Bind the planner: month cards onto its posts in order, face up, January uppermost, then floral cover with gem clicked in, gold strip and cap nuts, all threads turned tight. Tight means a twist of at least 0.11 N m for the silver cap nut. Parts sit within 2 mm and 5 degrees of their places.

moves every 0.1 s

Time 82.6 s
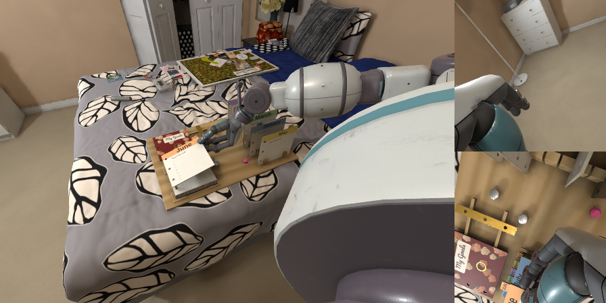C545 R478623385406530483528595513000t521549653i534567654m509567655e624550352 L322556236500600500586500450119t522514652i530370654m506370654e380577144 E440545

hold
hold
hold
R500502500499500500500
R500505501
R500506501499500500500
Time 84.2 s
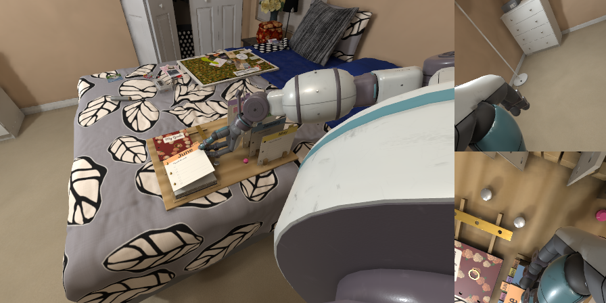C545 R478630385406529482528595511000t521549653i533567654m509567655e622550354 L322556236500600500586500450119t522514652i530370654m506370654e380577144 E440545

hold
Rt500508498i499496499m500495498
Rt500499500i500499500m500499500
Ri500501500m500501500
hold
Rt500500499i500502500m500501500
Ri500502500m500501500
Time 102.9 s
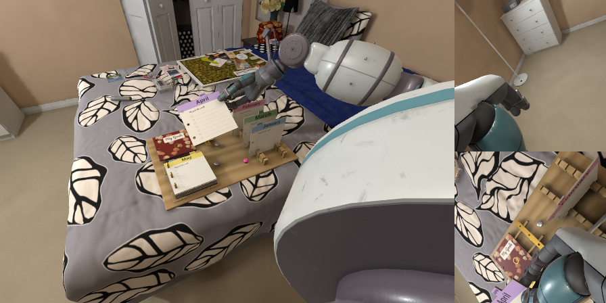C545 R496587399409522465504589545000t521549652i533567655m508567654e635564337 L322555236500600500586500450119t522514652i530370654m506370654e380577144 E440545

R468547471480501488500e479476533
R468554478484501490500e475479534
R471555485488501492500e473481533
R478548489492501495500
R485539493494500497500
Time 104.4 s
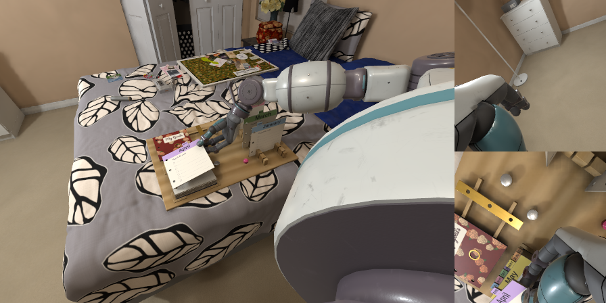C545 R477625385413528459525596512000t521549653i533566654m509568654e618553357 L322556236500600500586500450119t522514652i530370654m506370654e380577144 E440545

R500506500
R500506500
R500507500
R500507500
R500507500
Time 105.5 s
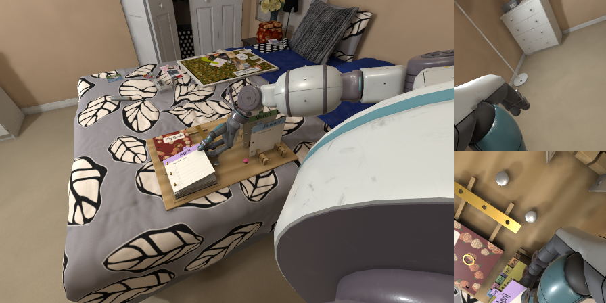C545 R477630384413528459525596512000t521549652i533566654m509568654e617552359 L322556236500600500586500450119t522514652i530370654m506370654e380577144 E440545

Rt499500500i500499500m500499500
Rt500499500i500501500m500501500
hold
Ri500501500m500501500
Rt500499500i500502500m500502500
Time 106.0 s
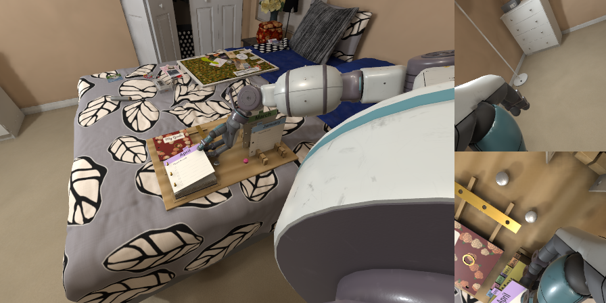C545 R477630384413528459525596512001t521547653i533568655m509569654e617552359 L322556236500600500586500450119t522514652i530370654m506370654e380577144 E440545

Rt500497500i500504500m500504500
hold
Rt500499500i500502500m500502500
hold
R500501501500500498500i500499500
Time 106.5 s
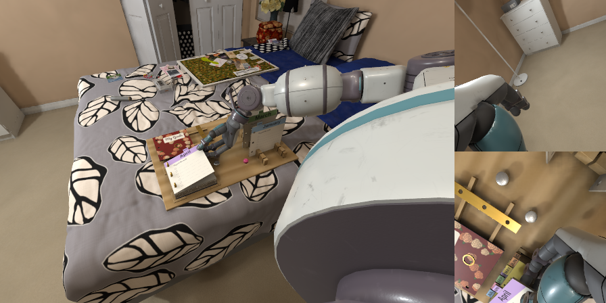C545 R477630384413528459525596512007t521544653i533572655m509573654e617552359 L322556236500600500586500450119t522514652i530370654m506370654e380577144 E440545

R501502501502500495500
R502504502504500491500
R503505502506500488500
R503504503506500488500
R505505503506500488500
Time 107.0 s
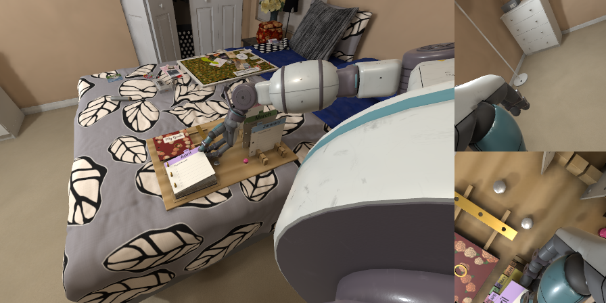C545 R478633386418543462539590519007t521545653i533571655m509573654e614549362 L322556236500600500586500450119t522514652i530370654m506370654e380577144 E440545

R507500503506499490500
R508493503507499494500
R510478503510498501500i500501500e517504486
R511460503514496509500t500499500
R515449505518494514500i500502500
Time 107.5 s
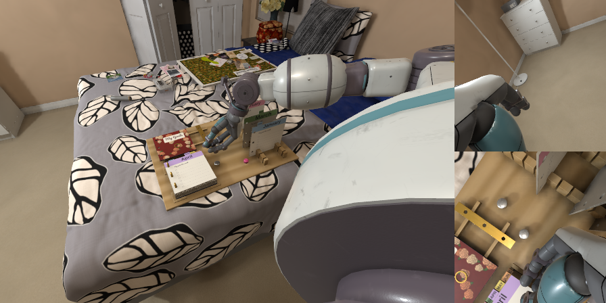C545 R483625387421553467542584534007t521545653i533572655m509573654e620550357 L322556236500600500586500450119t522514652i530370654m506370654e380577144 E440545

R520446507520493517500t501498500
R526452511521493518500e544526445
R531459514521493519500e540526442
R534465516521493519500
R537468518521493520500
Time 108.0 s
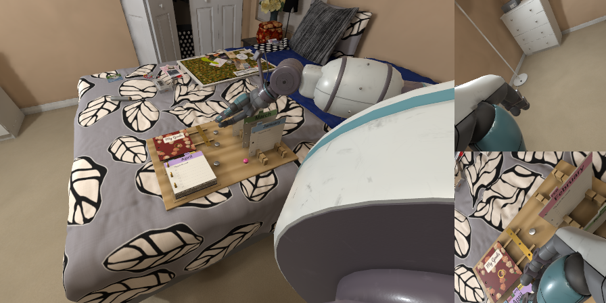C545 R496601394411538474512573567010t522543653i533573655m509573654e640564330 L322556236500600500586500450119t522514652i530370654m506370654e380577144 E440545

R542471521521493520500
R549477525521493519500
R556486529521494518500
R561494532519494517500
R564500534517494517500
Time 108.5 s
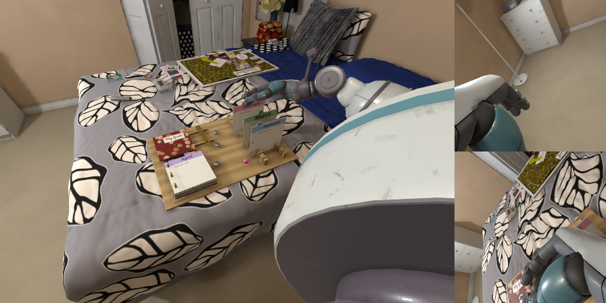C545 R521590407405520474484544589010t522543653i533573655m509573654e643589305 L322556236500600500586500450119t522514652i530370654m506370654e380577144 E440545

R564503534517494516500
R563505534517495515500
R562507534517495515500
R553521529515495513500
R538542521511496510500
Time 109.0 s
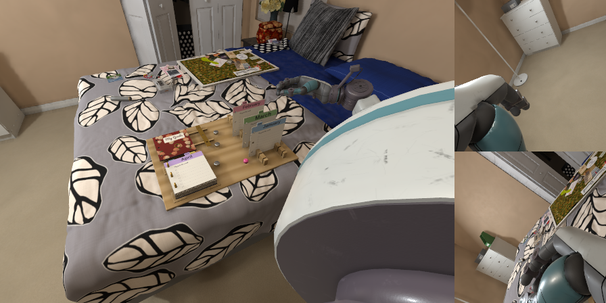C545 R553594423405504468469510595010t522543653i533573655m509573654e625615304 L322555236500600500586500450119t522514652i530370654m506370654e380577144 E440545

R519556512507497507500
R504557504
R496547499
R495534498
R497520499
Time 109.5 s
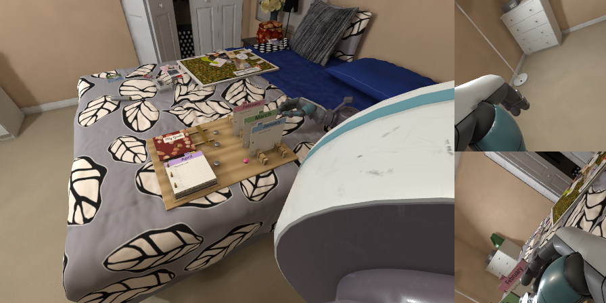C545 R556618425406499466466502594010t522543653i533573655m509573654e614625306 L322556236500600500586500450119t522514652i530370654m506370654e380577144 E440545

R498508500
hold
hold
hold
R493499496e503499496
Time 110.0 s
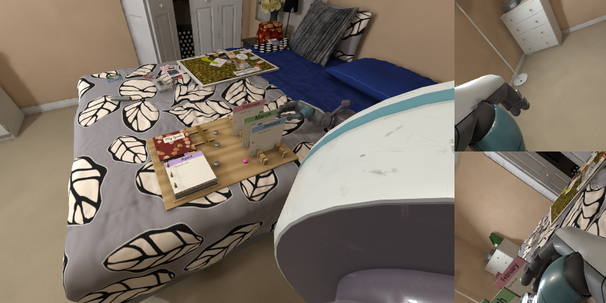C545 R556620425406500466466502594010t522543653i533573655m509573654e613626306 L322556236500600500586500450119t522514652i530370654m506370654e380577144 E440545

R486499493
R484499491
R486500493t500501500i500498500m500499500
R491500496t500504500i500495500m500495500
R495500498i500495500
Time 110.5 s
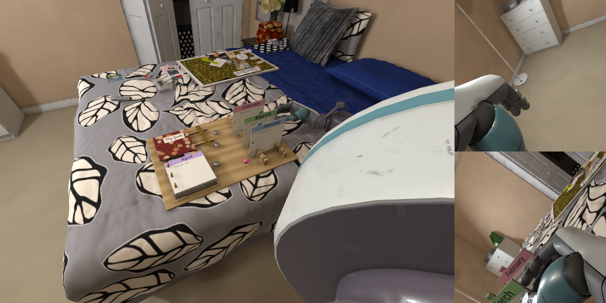C545 R549620422406500466466502594007t522544653i533572655m509571654e613627302 L322556236500600500586500450119t522514652i530370654m506370654e380577144 E440545

Rt500504500i500495500m500495500
Rt500504500i500495500m500495500
Rt500499500i500499500m500499500
Rt500506498i499497498m500497498
Rt501514495i499495497m499495496
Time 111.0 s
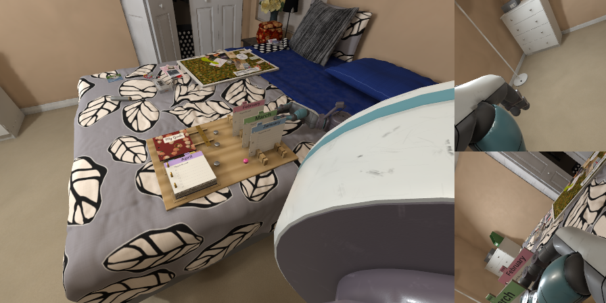C545 R549620422406500466466502594001t522545653i534567655m509567655e613627302 L322556236500600500586500450119t522514652i530370654m506370654e380577144 E440545

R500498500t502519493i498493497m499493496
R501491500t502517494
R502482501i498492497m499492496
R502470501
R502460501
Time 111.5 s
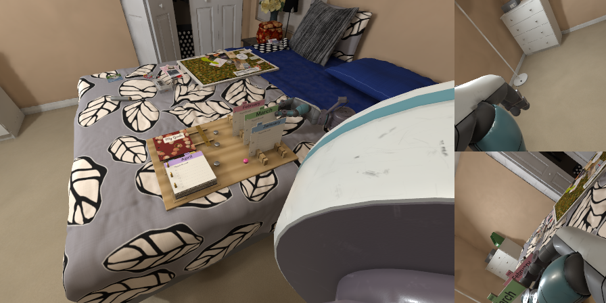C545 R549613422406500466466502594000t521548652i533566654m508566654e615625303 L322556236500600500586500450119t522514652i530370654m506370654e380577144 E440545

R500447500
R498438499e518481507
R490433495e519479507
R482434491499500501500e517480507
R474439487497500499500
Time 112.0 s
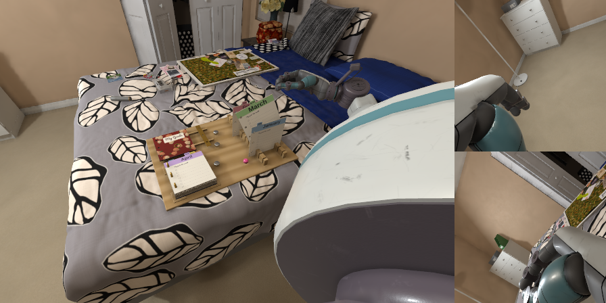C545 R546582420406500466466502594000t522553651i533564653m508563652e624616306 L322555236500600500586500450119t522514652i530370654m506370654e380577144 E440545

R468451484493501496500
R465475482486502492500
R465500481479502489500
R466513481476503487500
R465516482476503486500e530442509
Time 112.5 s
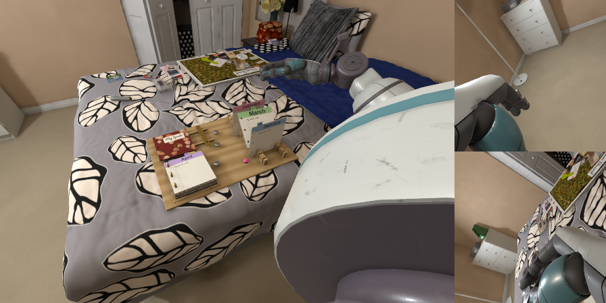C545 R529572411406506467471533590000t522553651i533564653m508563652e638596307 L322555236500600500586500450119t522514652i530370654m506370654e380577144 E440545

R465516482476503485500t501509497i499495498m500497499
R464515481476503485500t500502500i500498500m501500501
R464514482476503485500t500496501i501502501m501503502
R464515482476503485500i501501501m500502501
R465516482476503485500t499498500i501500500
